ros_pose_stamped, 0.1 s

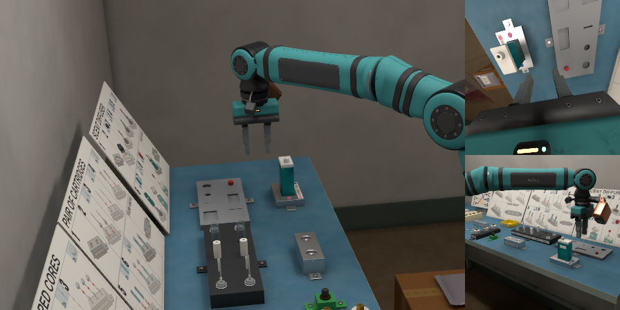R 763 -520 125, 0 -1 -100, 98 22 0, 40. Camera 541 1270 818, 15 -92 -37, -99 -13 -6
pose: {position: {x: 0.7632, y: -0.5204, z: 0.1250}, orientation: {x: 0.626, y: 0.780, z: -0.002, w: 0.003}}
gripper: {position: 0.0397}

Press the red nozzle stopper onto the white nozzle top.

pose: {position: {x: 0.8100, y: -0.5372, z: 0.0898}, orientation: {x: 0.626, y: 0.779, z: -0.001, w: 0.004}}
